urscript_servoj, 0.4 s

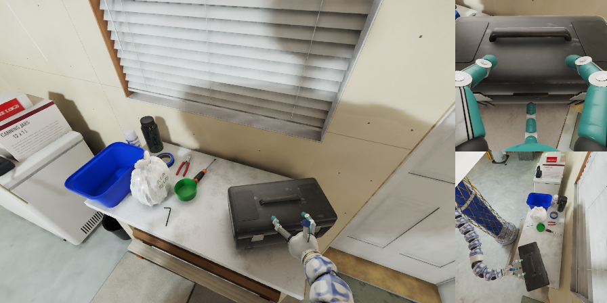R joints 75 13 -15 12 39 -28 34, 792 -585 176, 77 43 -47, 21 -87 -44, 112, tips 0 -64 147, 55 32 147, -55 32 147. Torso joints 842. Camera 396 -501 864, 68 27 -69, 37 -93 0
servoj([1.3004, 0.2337, -0.2630, 0.2075, 0.6852, -0.4958, 0.6013])
rq_move(54)
set_thumb([0.000, -0.064, 0.147])
set_index([0.055, 0.032, 0.147])
set_middle([-0.055, 0.032, 0.147])
set_torso([0.842])

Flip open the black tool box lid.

servoj([1.2844, 0.2368, -0.2729, 0.2093, 0.6684, -0.4921, 0.6306])
set_index([0.056, 0.032, 0.147])
set_middle([-0.056, 0.032, 0.147])
